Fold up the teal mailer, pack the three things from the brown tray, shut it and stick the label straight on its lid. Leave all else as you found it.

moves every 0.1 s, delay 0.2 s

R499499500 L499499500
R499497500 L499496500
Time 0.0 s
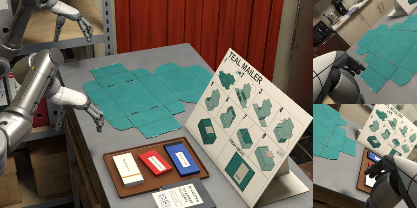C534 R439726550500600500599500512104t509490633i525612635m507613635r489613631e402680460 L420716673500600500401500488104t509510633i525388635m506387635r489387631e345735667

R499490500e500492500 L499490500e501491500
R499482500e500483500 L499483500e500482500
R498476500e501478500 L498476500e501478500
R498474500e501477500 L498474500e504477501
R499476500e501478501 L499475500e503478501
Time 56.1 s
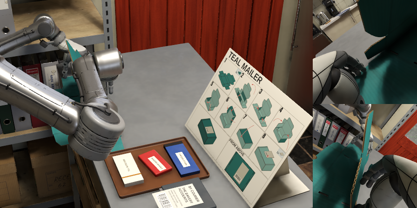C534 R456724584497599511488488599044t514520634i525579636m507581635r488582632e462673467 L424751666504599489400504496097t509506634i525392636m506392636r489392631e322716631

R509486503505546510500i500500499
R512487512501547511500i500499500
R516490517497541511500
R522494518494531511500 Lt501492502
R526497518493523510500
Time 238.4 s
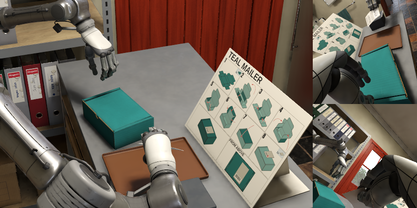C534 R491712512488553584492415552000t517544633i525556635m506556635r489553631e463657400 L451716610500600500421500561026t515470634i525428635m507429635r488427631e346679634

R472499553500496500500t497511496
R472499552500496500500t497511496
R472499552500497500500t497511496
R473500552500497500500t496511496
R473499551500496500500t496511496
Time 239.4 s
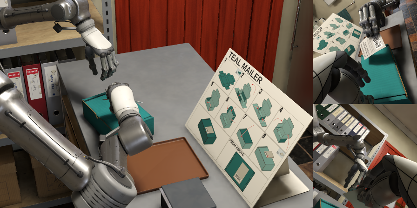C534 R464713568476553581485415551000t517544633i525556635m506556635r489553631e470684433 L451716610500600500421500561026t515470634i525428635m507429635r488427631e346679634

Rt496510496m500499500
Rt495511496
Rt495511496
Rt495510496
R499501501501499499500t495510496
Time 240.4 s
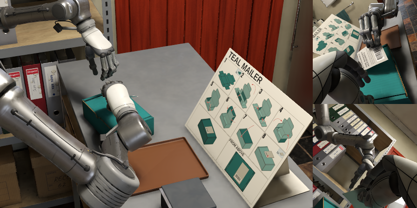C534 R461718576476549584471414542000t517543633i525556635m506556635r489553631e471688444 L451716610500600500423500564026t515470634i525428635m507429635r488427631e347678634

R499515500502498496500t494510496 L502500499500504499500
R499511499501499499500t494510496 L502500499500505499500
R500507498501500500500t494510496 L503500500500505500500
R500504498502500501500t494511496i499494498 L503501501500504500500
R501504498502500502500t494510496 L503501501500504500500
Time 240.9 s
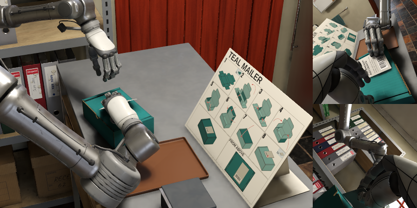C534 R461728577476545586456416532000t517543633i525556635m506556635r489553631e471690451 L453717610500600500429500570026t515470634i525428635m507429635r488427631e351677633

R500503498t494510496 L503500500500505500500
R500503498502500501500t494510496 L502500500500505500500
R499503498502500501500t494511496 L502500500500504500500
R499503498501500501500t494511497 L502501500500504500500
R499502499501500501500t494511497 L501500500
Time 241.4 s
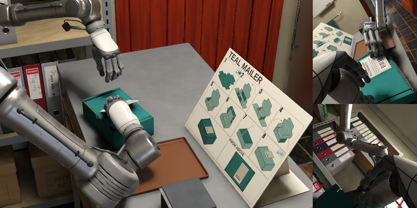C534 R462731576475541588458414528000t517543633i525556635m506556635r489553631e469692452 L456718611500600500436500577026t515470634i525428635m507429635r488427631e355675632

Rt494510496m500498499
R499499500t494511496i499492498
Rt494511496m500497499
Rt495511496
Rt495512496
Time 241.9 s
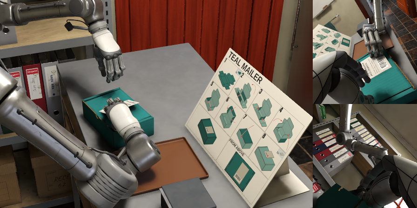C534 R462732576474539588459413527000t517544633i525556636m506556635r489553631e469693453 L457719611500600500438500579026t515470634i525428635m507429635r488427631e357675632

Rt495513495
Rt495513495 L498499500
Rt495513495
Rt495512495
Rt495512496i498493497
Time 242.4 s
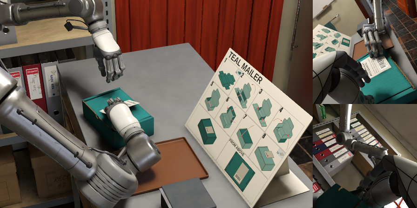C534 R462732576474540588459413527000t517543634i526555636m506555635r489553631e469693453 L457719611500600500438500579026t515470634i525428635m507429635r488427631e357675632

Rt495512496
Rt495513495 L505501492
Rt495513495 L516504478
Rt495512495 L524507468
R500499499500499500500t495512496 L526508465
Rt495512496r500499499 L524510467
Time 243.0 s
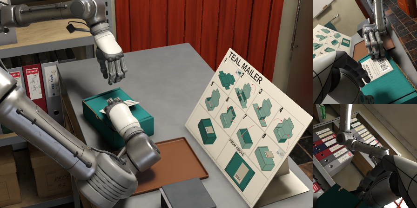C534 R462732576474540588459413527000t517543634i525556636m506555635r489553631e469693453 L460720607500600499438500579026t515470634i525428635m507429635r488427631e360675630

Rt495512496 L521513472
Rt495512495 L514515481
Rt495512495r500499500 L504517492
Rt495512495 L499517498
Rt495512496 L498514500
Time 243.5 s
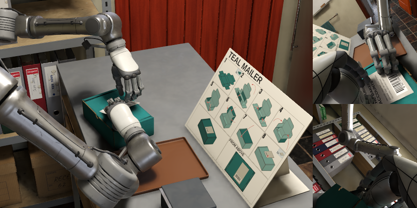C534 R462732576473540588459413527000t517543634i525556636m506555635r489553631e469693453 L473728590499600500438500579026t515470634i525428635m507429635r488427631e373679619

Rt495512496 L498512500
Rt495512496r500498499 L498510500
Rt495512496 L499507500
Rt495513495 L498508500m500499501
Rt495513495 L498505500
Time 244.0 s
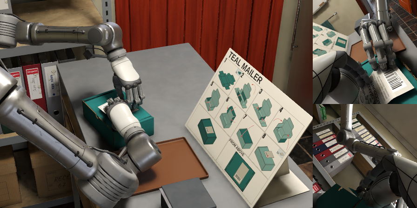C534 R462732576474540588459413527000t517543634i525555636m506555635r489554631e469693453 L473734590500600500438500579026t515471634i525428635m507429635r488427631e373681617

Rt495513495 L498499501t500499500
Rt495513495 L497495500m500498501
Rt495512496i498492497 L495493498
Rt495512496 L494494497
Rt495512496 L494499497m500500499
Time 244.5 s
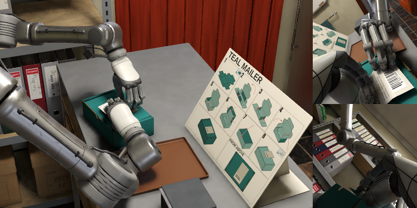C534 R462732576473540588459413527000t517543634i525556636m506555635r489553631e469693453 L473733590500600500438500579026t515470634i525428635m507429636r488427631e372681617

R498499500t495512495 L495504498
Rt495512495r500499500 L497508499m500501500
Rt495512496 L498510500
Rt495512496 L497512501
Rt495513495 L497512501i500498501
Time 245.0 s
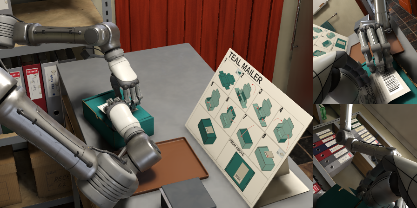C534 R461732576473540588459413527000t517543634i525556636m506555635r489553631e469693453 L471733589500600499438501579025t515470634i525429635m507428635r488427631e371682618

Rt495514495m501500500r500499499
Rt495514495 Li500497502
Rt495513495 Li500496502
Rt495513495
Rt497507498i499496498 Li501495502
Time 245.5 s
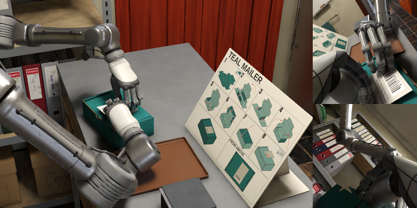C534 R461732576473540588459413527000t517542634i525556636m507554635r489552630e469693453 L471734589501600498438502579024t515470634i524431634m507429636r488427631e371682617

Rt500501500i500499500
Rt500499500i500501500m500501500r500501500 Li501494502
Rr500502500 Li501494502m500499499
Rt500500499i500500499m500502500 Li501494502
Rt500500499i500501499m500502500r500502500 Lt500501501i501494502m499500500
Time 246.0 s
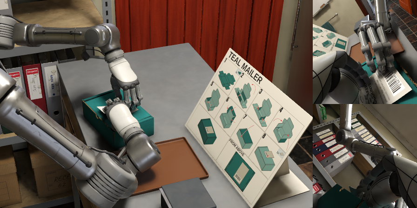C534 R461732576473540588459413527000t517540635i526558637m507554635r489552630e469693453 L471734589501600499438502579024t515470634i525430635m507428635r488427631e371682617

Rt500497499i500504499m500506500r500505500 Lt500502501
Rt499495499i499509499m500509500r500510500 Lm500501501
Rt499494499i500509499r500510501 Lt499503501i500494502
Rt499495500i499505500r500508501 Lt499504501
Rt499496500i500500501 Li500493501
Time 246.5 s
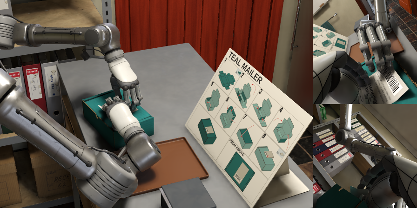C534 R461731576474540588459413527009t516536634i525562635m507561635r489558630e469693453 L471734589500600499438501579023t515468634i525429636m506428635r488427631e371682617

hold
Rt499497501i500498500
Lt499505501i501493501
hold
Rt500505499i499495499m499498500r500497500 Lt499506501
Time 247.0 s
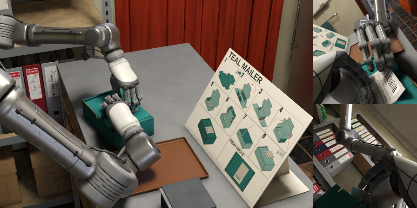C534 R461731576474540588459413527016t516533633i525566636m507565635r489566631e469693453 L471734589501600499438501579023t515468634i525429636m506429635r488427631e371682617

R499500498t501513496i499491497m499496499r500494500 Lm500499501
R497499497t502519494i498488496m499495498
R496499496t501517495i499494498 Lt499506501
R496498495t501514495i500498500r500497500e501498497 Lt499507501
R495498494t500509497i501501501m500500501
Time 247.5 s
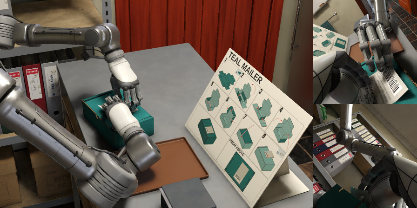C534 R461732576474540588459413527009t516535634i524559633m506562634r489561631e469693453 L471734589500600499438501579024t515469634i525428636m507429635r488427631e371682617

R493498493t500506498i501502501r500497500
R493498492t500505499i500501501 Lt499507501i501494501m500498501
R495499493t500502500i501507502m501505501r500508500 Lt499508501
R496499495
Rt501505499
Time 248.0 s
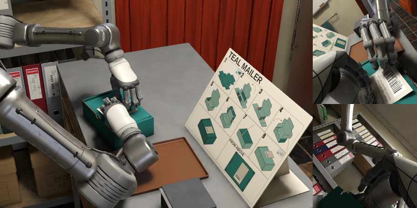C534 R459731574474540588458413527011t515532635i524559634m506561634r489557631e469692451 L471734589501600499438501579024t515469634i525428635m507429635r488427631e371682617

Rt501506499i500502500
Rt501507498 Lt499501500i500499500m500499500
Rt501507498 L497507501t500495499i499503499m500501500
R499499499t501508498 L497502501t500490498i499506499m500502500
R500498499 L497498501500499500500t501487497i499509498m500504499
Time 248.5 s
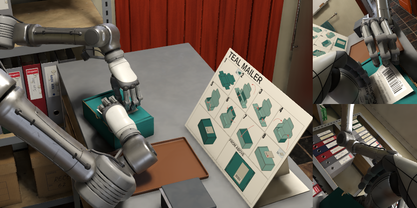C534 R459731573474539588459413527017t515532635i525565635m507565635r489566631e469693450 L471734589501600499438501579025t515470633i525428635m507429635r488427631e371682617

R499498499t501507498 L496494500t500489497
L494492499t498509502i501495501m500497501
L490495498
L489499497
Rt500501500 L491503497
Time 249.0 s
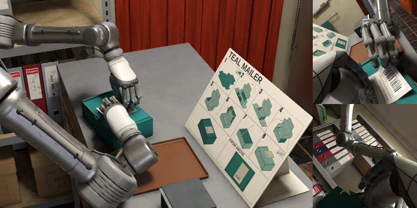C534 R459731573474540588459413527011t517539633i525565635m507565635r489566631e469692450 L470732589500600499438501578009t517459631i524435634m507432634r488427631e369682619

Rt500499500 L494506498
L497508499
L498508500
Rt500499500 L498508500
R498500500t500499501 L498509500
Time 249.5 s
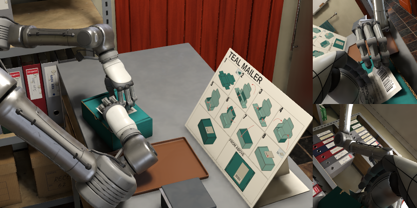C534 R459731573474540588459413527012t516538634i525565635m507565635r489566631e469692450 L467734588500600500438501578026t515470634i525429635m507429635r488427631e366684619

R497500499 Lt500500501
R496499498t500499501
R496499498
R496499498 Lm500500501
R496499497 Li500499501
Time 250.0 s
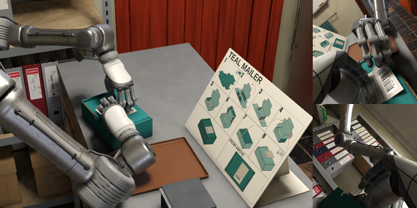C534 R458731573474540588459413527015t516534635i525565635m507565635r489566631e468693449 L467734588500600500438500578025t515470634i525429635m507428635r488427631e367684619

R496499497t501504499
Rt501506498 L498510500
Rt501508498 Li500499500m500499501
Rt501504499
Rt500499500
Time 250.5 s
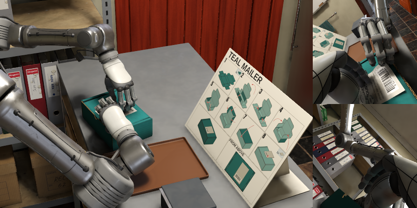C534 R457731572474539588459413527016t516534635i525565635m507565635r489566631e468693448 L467734588500600500438500578025t515471634i525429636m506429635r488427631e367684619

Lt500499500
hold
R500500501
Lm500498501
R500500501
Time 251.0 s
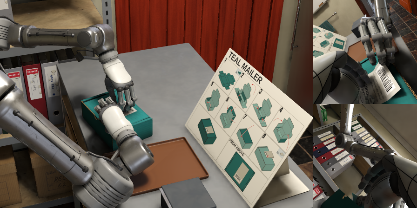C534 R457731571474540588459413527014t516536634i525565635m507565635r489566631e468693448 L467734588500600500438500578026t515471634i525429635m506429635r488427631e367684619

hold
hold
R497500499 Li500499500
R495499497
R495498496 Lm500498502
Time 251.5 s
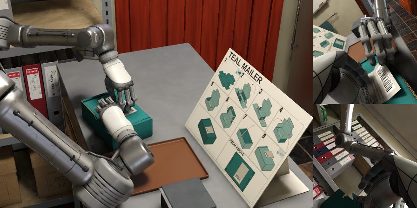C534 R457731572474540588459413527014t516535634i525565635m507565635r489566631e468693448 L467734588500600500438500578026t515471634i525429635m506429635r488427631e367684619

R495498496 Lt500498501
R495498495
R497497493 L498509500
R507491483 L499502499m500497501
R518484474 L498495496499501500500i500501500
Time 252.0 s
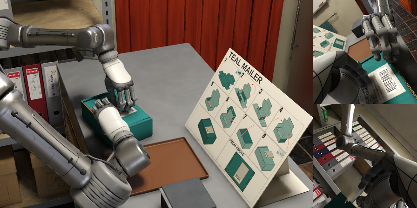C534 R454730569474540588459413527014t516535634i525565635m507565635r489566631e467693445 L467734588500600500438500578026t515470635i525428635m506429636r488427631e367684619

R524480471 L493491492t500499499
R527480473 L487490490t500501499m500500499
R528480476 L482496490500500500500m500502499
R530481479e512477492 L483504491
R531481479 L490510494
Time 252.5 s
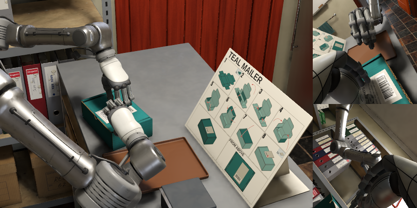C534 R466721555474540588459413527014t516535634i525565635m507565635r489566631e471684434 L464731584500600500438500579025t515469634i525429635m506427636r488427631e365685620

R530482481 L497513498
R518490488 L499510500
R504497496
L498500501
L498493500
